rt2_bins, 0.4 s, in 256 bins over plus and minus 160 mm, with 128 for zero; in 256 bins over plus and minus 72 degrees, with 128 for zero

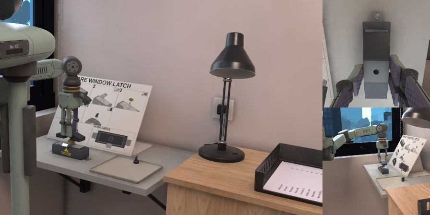R 663 -25 901, 0 0 -100, -97 25 0, 36. Camera -806 -669 1347, 96 20 -21, 21 -98 6

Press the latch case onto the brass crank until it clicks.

0 128 128 125 128 128 128 207
